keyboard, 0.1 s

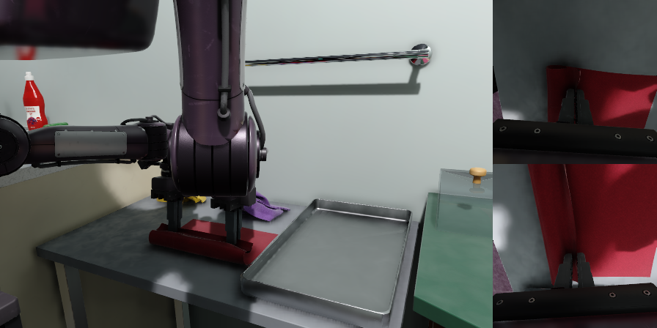R -42 346 725, -6 99 -12, 46 14 87, 7. L -184 347 800, -8 99 -12, 47 14 87, 2. Base. Camera 1104, -1 25 97, 100 4 0

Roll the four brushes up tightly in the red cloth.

R> d1 w2 z5 L> d1 w1 z10
